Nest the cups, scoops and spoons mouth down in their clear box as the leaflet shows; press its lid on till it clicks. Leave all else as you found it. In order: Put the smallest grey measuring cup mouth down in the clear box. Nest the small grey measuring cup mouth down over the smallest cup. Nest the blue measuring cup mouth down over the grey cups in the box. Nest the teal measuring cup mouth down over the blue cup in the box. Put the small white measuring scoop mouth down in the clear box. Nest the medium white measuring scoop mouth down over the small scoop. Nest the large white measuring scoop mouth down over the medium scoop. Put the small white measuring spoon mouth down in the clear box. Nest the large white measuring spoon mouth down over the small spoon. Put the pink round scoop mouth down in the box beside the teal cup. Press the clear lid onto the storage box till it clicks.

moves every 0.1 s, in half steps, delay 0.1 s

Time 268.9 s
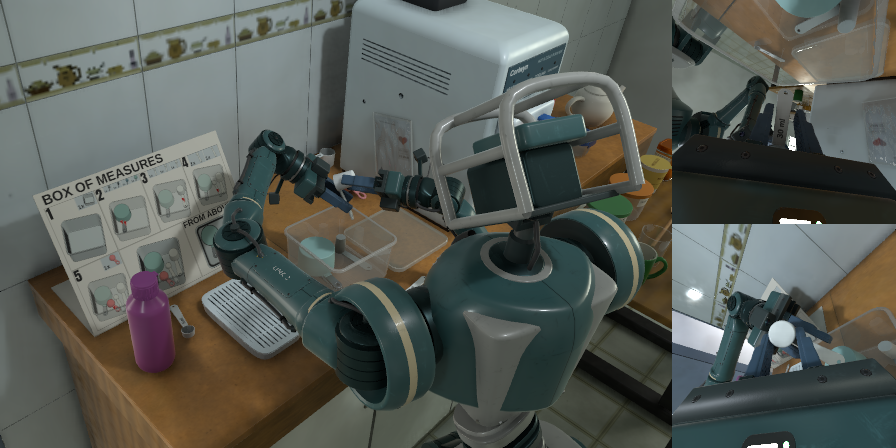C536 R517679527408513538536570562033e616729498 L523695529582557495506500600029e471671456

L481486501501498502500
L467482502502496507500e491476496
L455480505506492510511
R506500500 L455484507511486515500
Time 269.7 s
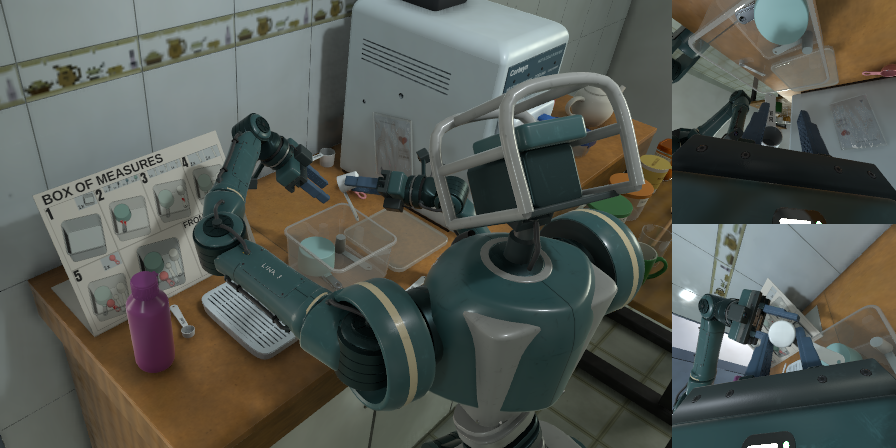C536 R519680527410518540541569560033e616728499 L508690531569571515491488599040e464663450

R499524506490516475500 L458494510517478525500
R498524510488516472500 L457492508516480527500e476474463
R498524508486516472500 L455488507516480527500e480470466
R498524508487518470500e464466530 L451484506517482525500e481474467
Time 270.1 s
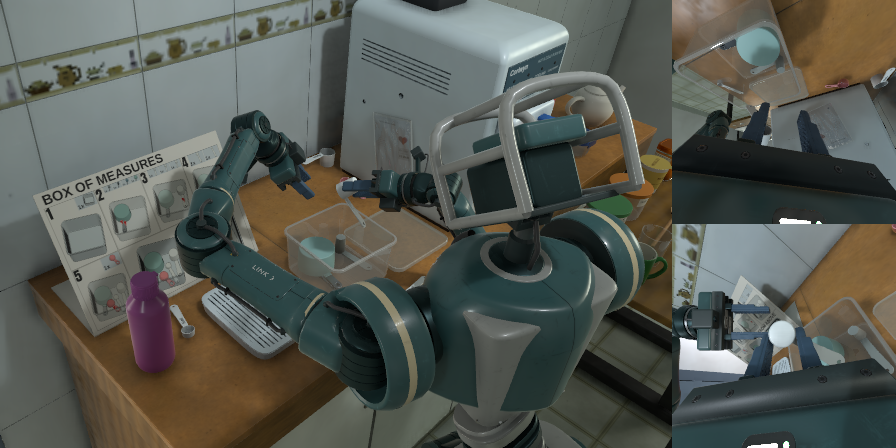C536 R519684528420538547559564548033e609725502 L498688533550580534480473594040e459659442

R498526508487518470500e470458538 L447482505518482525500e482476465
R500524508488518472500e474454537 L445478505520484526500
R500524506486516472500e475452535 L446476503520484528500
R500522506487516470500e473450533 L446476503520484526500
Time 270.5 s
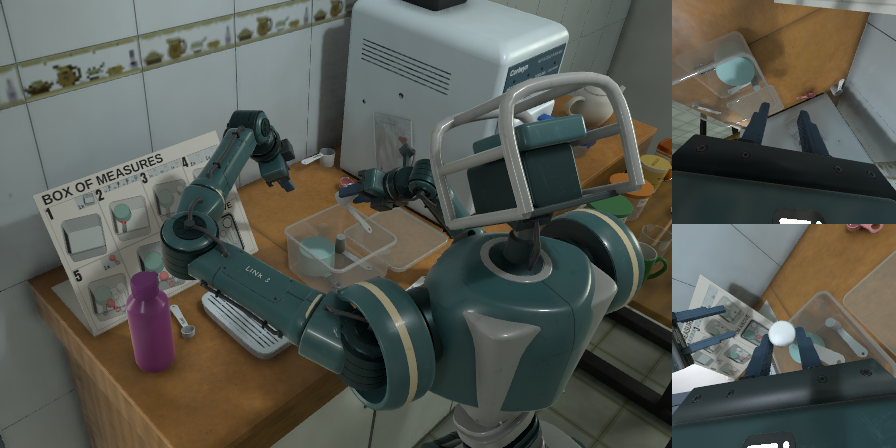C536 R519691530440561552580552531033e601714511 L485683535526581553475453585040e454652433

R500522506488518472500e474450529 L446476503520484526500
R499522506488518472500e473452524 L444472501518484525500
R501522504486516472500e472452520 L445470499518486527500
R501522504486516472500e476448521 L447466497520488528500
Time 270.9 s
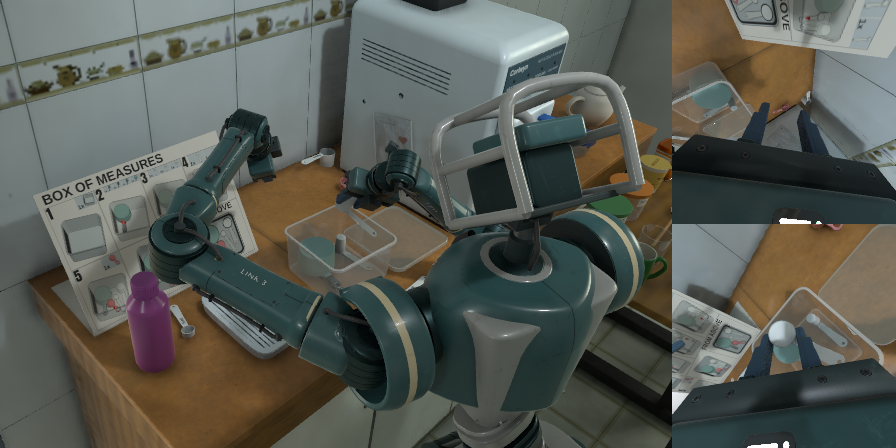C536 R519696531462576552592535516033e595703516 L473677535504575567478436573040e452648426

R501520504486516472500e485432529 L448464493522488528500
R501520504488518472500e488418532 L449460491522490528500
R502520507488518472500e487418526 L449458491522490528500
R503518505488516474500e480430514 L449460489522490528500
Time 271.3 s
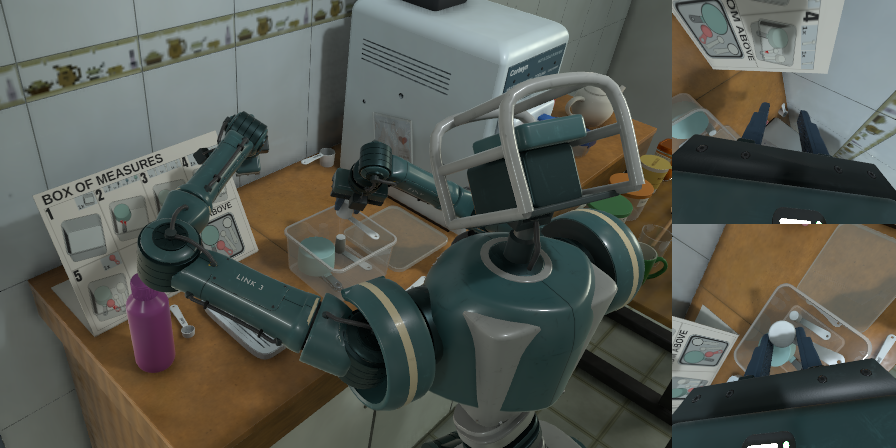C536 R519700532484586549598517502033e592691521 L463670534486563577486422561040e450647421

R501514502487514476500e480438507 L451458490520492528500
R500510502490510483500e483456502 L453458488520492528500
R500506502494508490500e490474500 L456456487519492530500
L459452482519494531500
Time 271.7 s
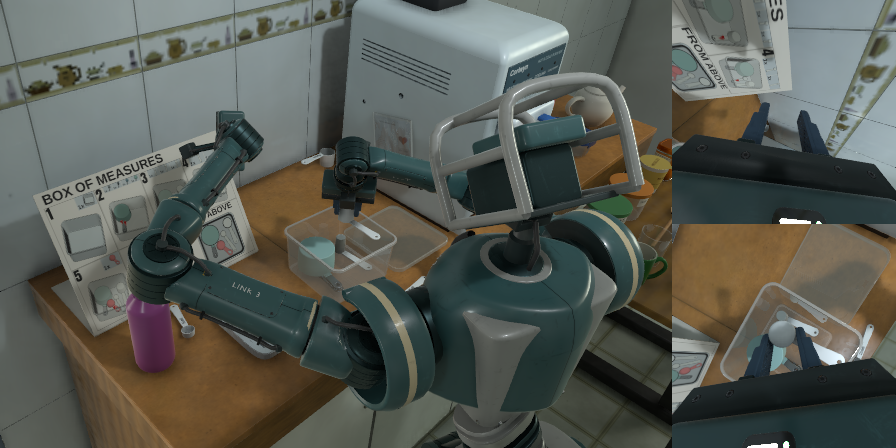C536 R519703533502591542600501492033e588678523 L453661532469545584501412547040e448646414

R500500500500500498500 L462452480519496531500
R500500500 L462452478519498531500
L464454479519498531500
L466456479518498529500
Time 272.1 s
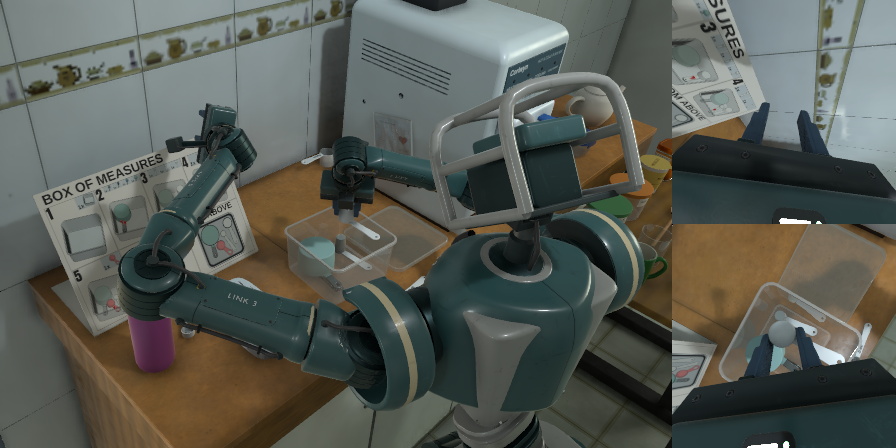C536 R519704533504591542600500491033e587676523 L444650527459523588521408534040e447648407

L471458483516498527500
L477468486511498521500
L486480490507500514500
L493490496
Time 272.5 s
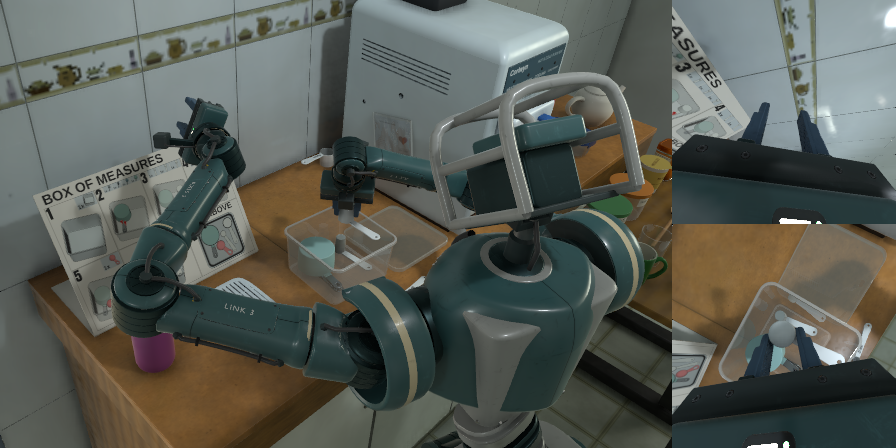C536 R519704533504591542600500491033e587677523 L439641524456505589538411524040e446651402

hold
hold
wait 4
L501502502
hold
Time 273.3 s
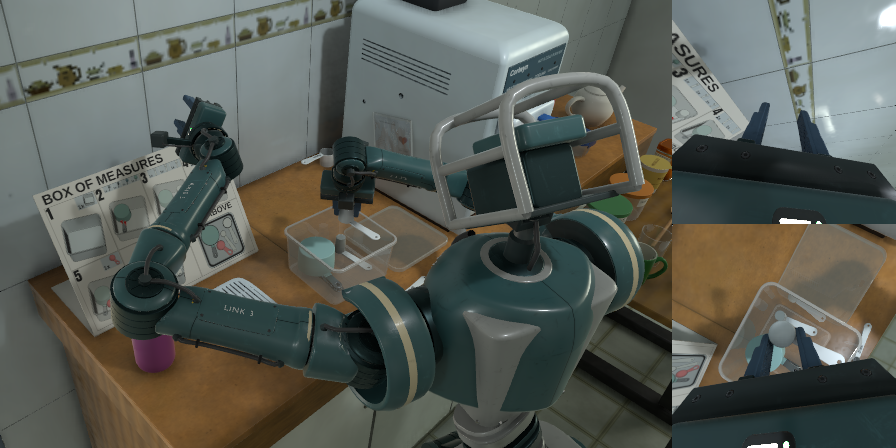C536 R519704533504591542600500491033e587677523 L438641524456505589539411524040e446651401

L500500500
hold
hold
R500502510500498500500
R497504522500496502500e511488507
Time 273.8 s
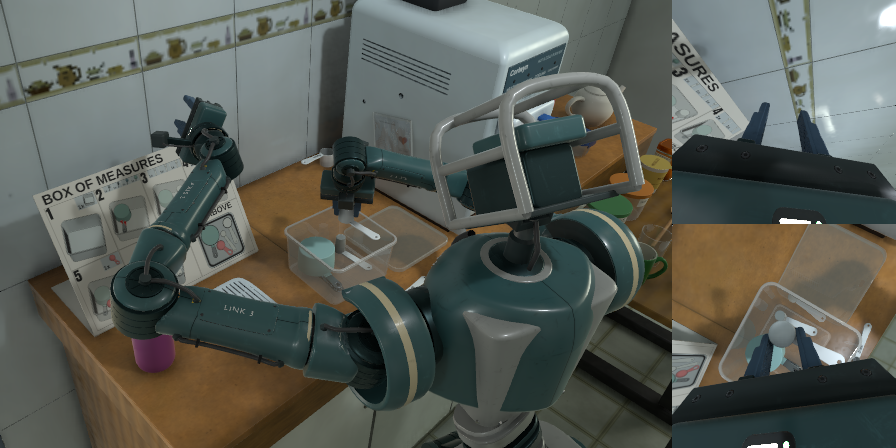C536 R519704534504591542600500492033e588677523 L438641524456505589539411524040e446651402

R495512536500494502500e516482510
R495520544501492502500e520482511
R495536536501492502500e518494509
R497548520e511506505
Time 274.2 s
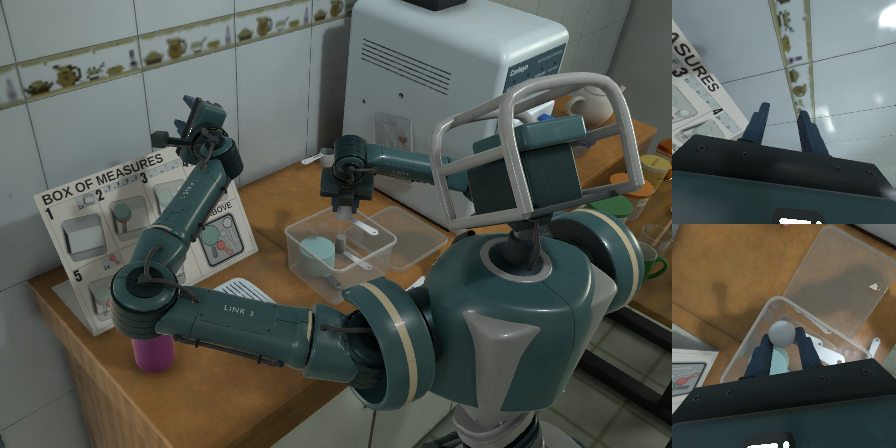C536 R518707541501590543600501496033e590674525 L438641524456505589539411524040e446651402

R500560508500498502500e512526501
R499560504e511532499
R500550500
R500536500
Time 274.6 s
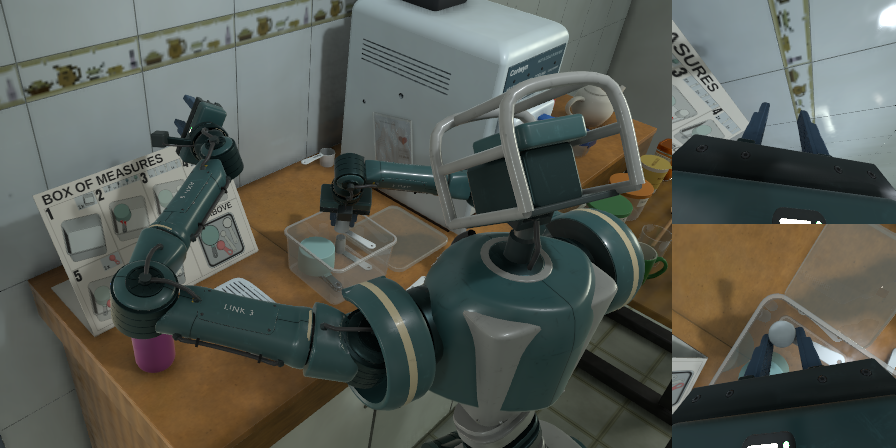C536 R517720543499591542600502498033e593678525 L439641524456505589539411524040e446651402

R500526500
R500522500
R500516498
R500510498
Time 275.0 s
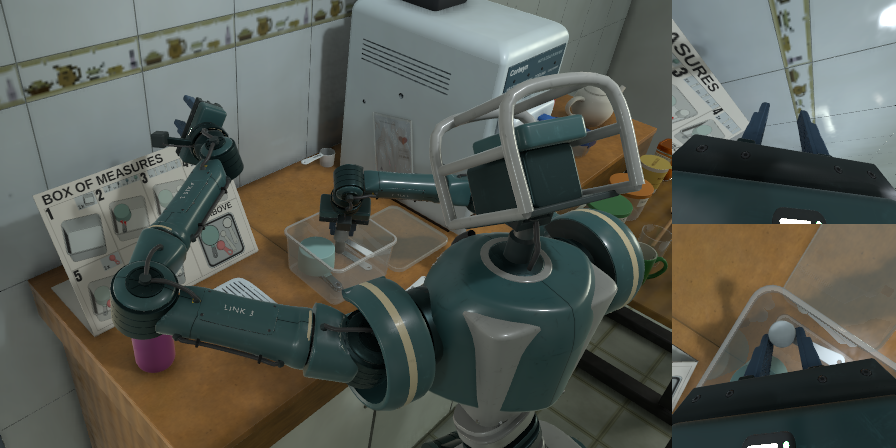C536 R517726543499591542600502498033e593681524 L438641524456505589538411524040e446651402

hold
hold
hold
R500508500 L497494495503500505500
R500518500 L494486490505500512500
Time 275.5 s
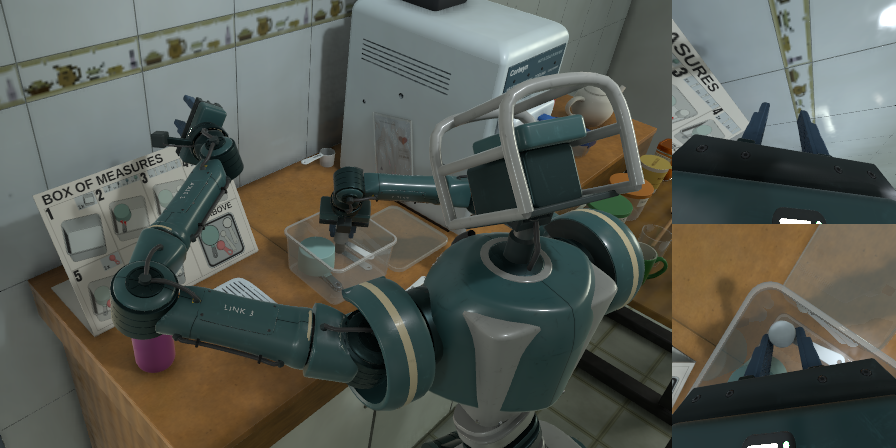C536 R517726543499591542600502498033e593682524 L438641524456505589539411524040e446651402

R500528500 L488476483505502520500
R500530500 L483466477507502529500
R500524500 L482458473510502533500
R500514500 L481458470512504536500
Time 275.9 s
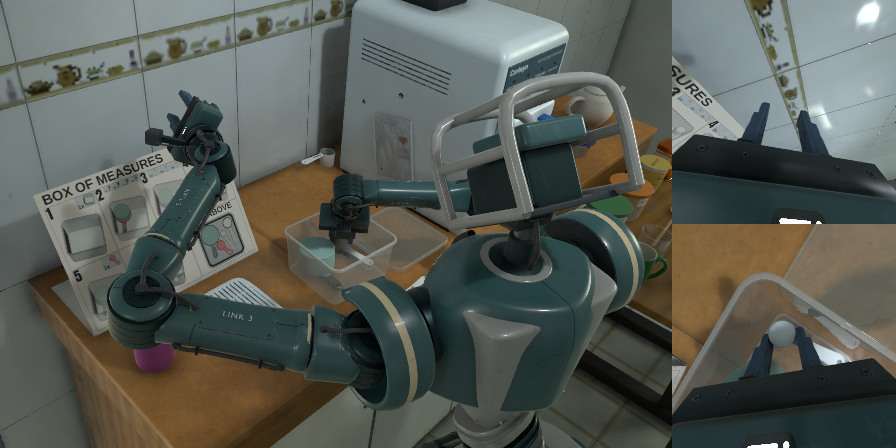C536 R518732543499591542600502498033e593685524 L436635520457492590554418519040e445653396

R500506500 L483458469509504537500
R500502500500500500510 L483460467507504537500
R500502500500500500506 L487466468505506536500
L487470468503506538500
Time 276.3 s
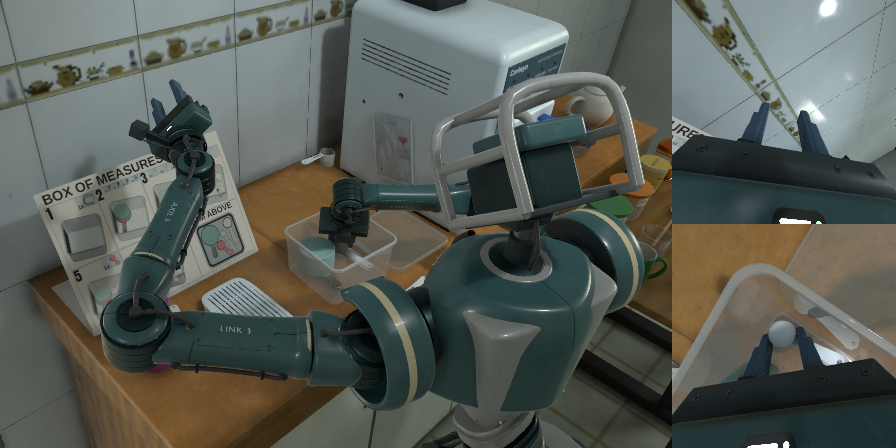C536 R518734543499591542600502498042e593685524 L432626513465475590575435511040e445656388

L489472468501506537500
R500498500 L491476469499506537500
R500494500 L492480467497506536500
R500486500 L490482467495506536500
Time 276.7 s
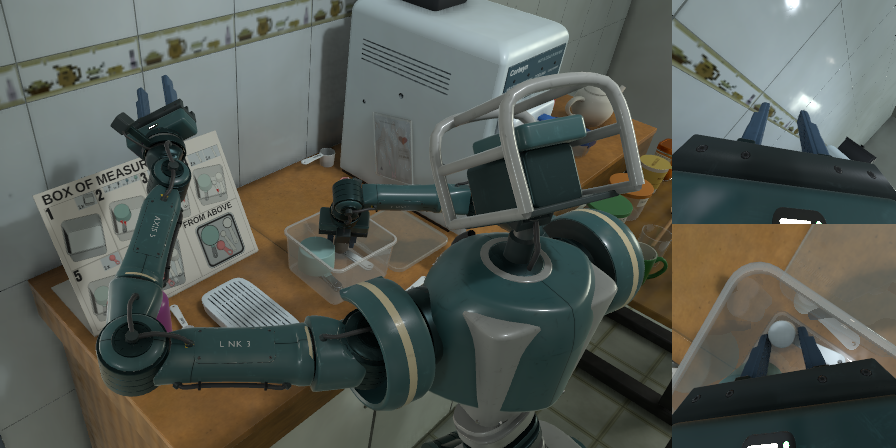C536 R517733543499591542600502498039e593685524 L430620506478466591591459507040e446659381

R500468500 L489490468491506537500
R500452500 L489496468487504536500
R500432500 L489498468486504533500
R501414496 L490500467486504533500
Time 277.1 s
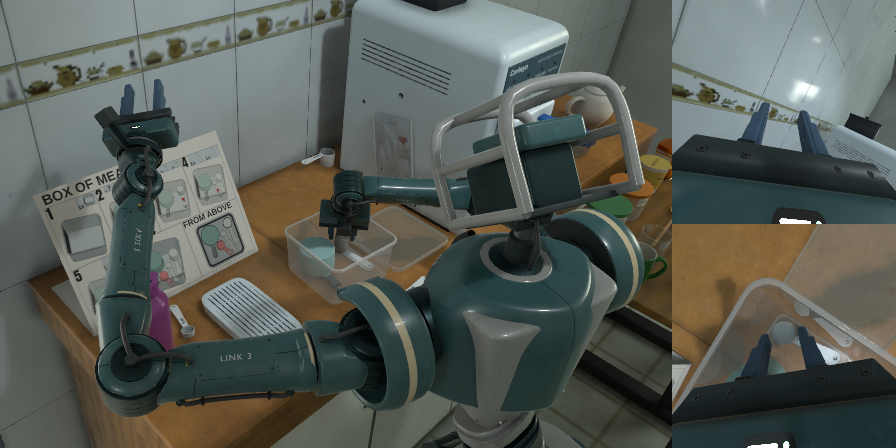C536 R518725543499591542600502498039e593680525 L427619499491469595599486505040e447661376

R508414483 L485508468484504533500
R516422467e510442511 L483510467480502532500
R529434448e519426513 L480514466478500530500
R540448432e524422510 L476520465477498527500e504502484
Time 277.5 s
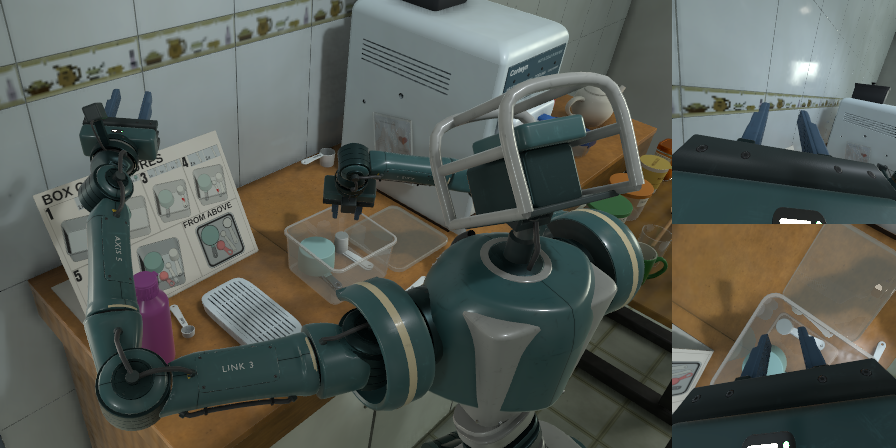C536 R519709539499590543600502498039e594671526 L424620493499479598599509503040e448662373

R544456420e527422507 L476524465475498527500
R545460416e523420499 L471528466471496524500
R546458413e519408490 L468524461471494524500
R549460411e517404482 L466530461470492521500
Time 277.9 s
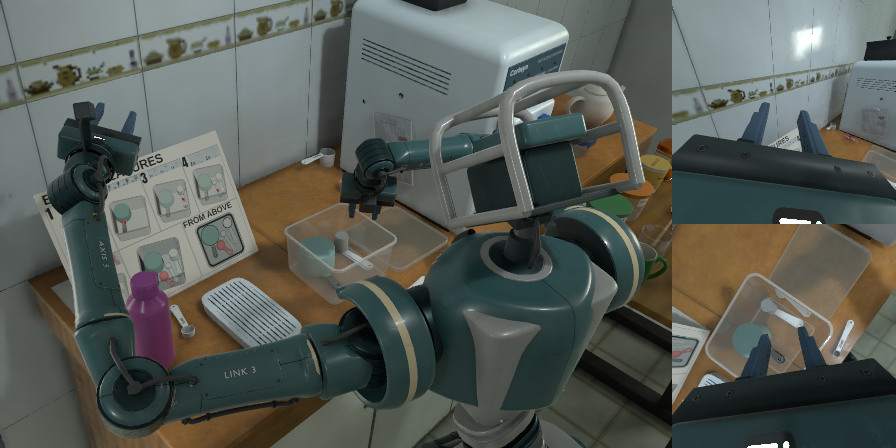C536 R530697520499590543600502499039e600649527 L418626484499501600595532501040e450662369

R547458411e516402475 L463532460469490519500
R546460415498502500500e513404466 L461534457469490517500
R545462418e508426469 L460534455467488517500
R540466423e502452476 L460534453468486515500
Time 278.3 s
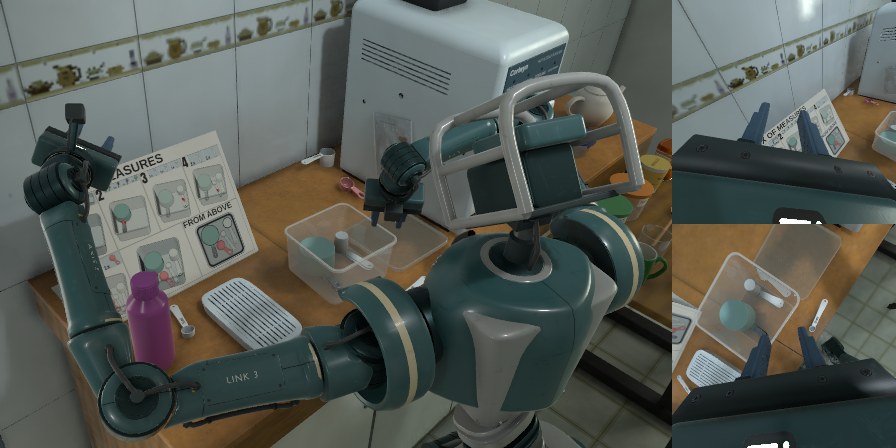C536 R541688502499590543600502498039e603630520 L409633475489523597589546499040e450661368

R531474442498500500500e503460478 L458536453468486513500
R519484464e506462477 L457536450467484510500
R509492482e504474484 L457534448467482508500
L458534446467480508500
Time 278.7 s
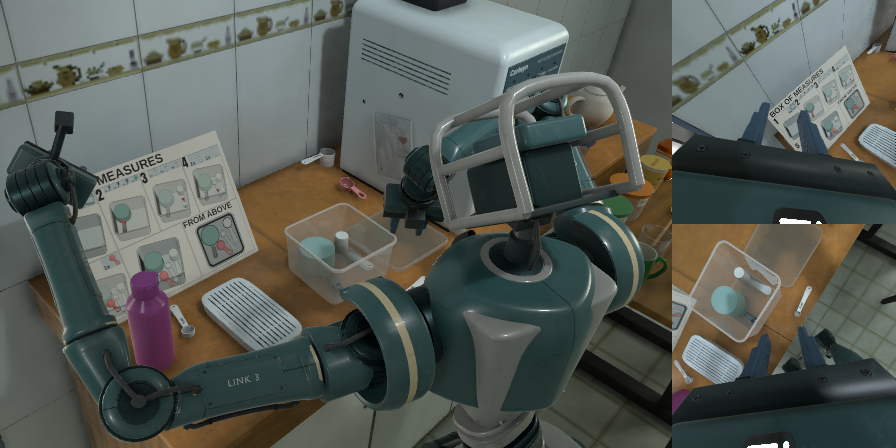C536 R547684491499590543600502498039e603623517 L401640465477542588584553497040e451661367

L456536444468478506500
L459536442470478505500
L459536440470478503500
L462536439470476503500
